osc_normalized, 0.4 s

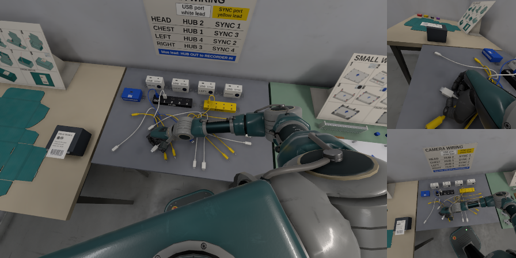R 396 65 -4, -25 35 -90, 80 60 1, 12, tips 18 28 106, 17 66 108, 6 44 74, -10 40 66, -21 39 60. Base. Head -18 65. Camera 110 -22 741, 39 -13 -91, -31 -95 0

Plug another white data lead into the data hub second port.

[0.000, 0.000, 0.000, 0.000, 0.000, 0.000, 0.91, -0.004, 0.029, 0.001, 0.006, -0.044, 0.000, 0.000, 0.000, 0.000, 0.000, 0.000, 0.000, 0.000, 0.000, 0.000, 0.000, 0.000, 0.000, 0.000, 0.000]
